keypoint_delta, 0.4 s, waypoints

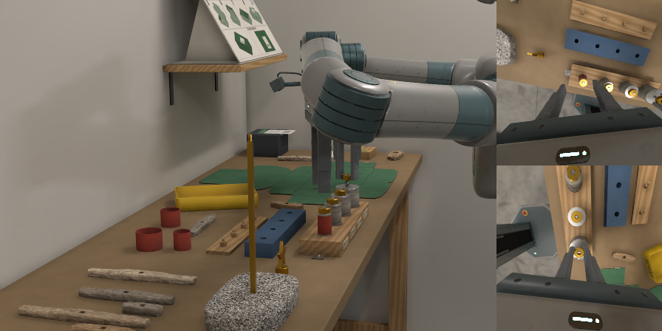R 216 383 1843, 0 100 0, -87 0 50, 25. L 136 347 1595, 0 100 0, -6 0 100, 67. Base. Camera 1290, 0 19 98, 100 2 0

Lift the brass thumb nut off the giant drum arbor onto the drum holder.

R467493393480499512522500488 L500500500 B500500500
